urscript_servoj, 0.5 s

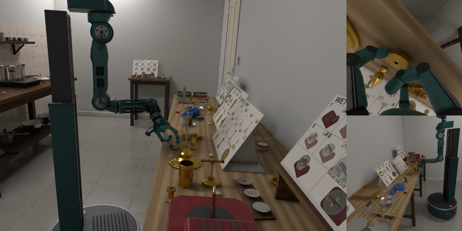R joints 6 -9 100 -53 -74 -70, 411 -143 15, 43 -22 -88, 18 97 -15, 56, tips 0 -42 146, -19 -11 99, -39 22 153. Torso joints 744. Base. Camera 28 -1378 535, 29 92 -26, 96 -29 4
servoj([0.0998, -0.1512, 1.7488, -0.9203, -1.2941, -1.2167])
rq_move(159)
set_thumb([0.000, -0.042, 0.146])
set_index([-0.019, -0.011, 0.099])
set_middle([-0.039, 0.022, 0.153])
set_torso([0.744])
set_base([0.000, 0.000, 0.0000])

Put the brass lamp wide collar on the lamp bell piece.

servoj([0.1071, -0.1358, 1.6839, -0.9316, -1.2579, -1.1800])
rq_move(161)
set_thumb([0.000, -0.040, 0.144])
set_index([-0.019, -0.010, 0.099])
set_base([0.000, 0.000, 0.0001])
